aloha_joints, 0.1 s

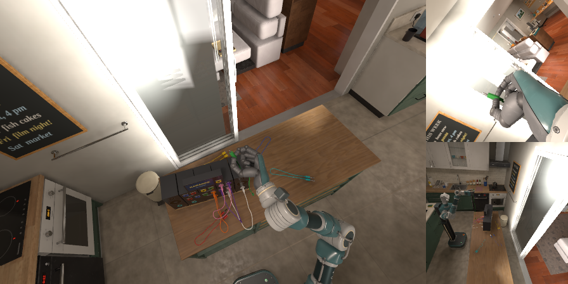R joints 129 34 -65 82 -124 70 -47, 578 -71 1655, 69 72 5, 73 -69 0, 1, tips 18 34 106, 19 55 108, 6 45 63, -10 43 56, -22 42 51. Torso joints 708. Base. Camera 293 -3 2213, 54 -4 -84, -29 -95 -14
[2.243, 0.587, -1.132, 1.435, -2.169, 1.214, -0.812, 0.01, 0.018, 0.034, 0.106, 0.019, 0.055, 0.108, 0.006, 0.045, 0.063, -0.010, 0.043, 0.056, -0.022, 0.042, 0.051, 0.708, 0.000, 0.000, 0.000]

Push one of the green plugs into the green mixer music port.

[2.243, 0.586, -1.133, 1.434, -2.169, 1.214, -0.812, 0.00, 0.019, 0.041, 0.103, 0.020, 0.048, 0.104, 0.006, 0.046, 0.063, -0.010, 0.042, 0.056, -0.021, 0.042, 0.051, 0.708, -0.017, 0.062, -0.011]
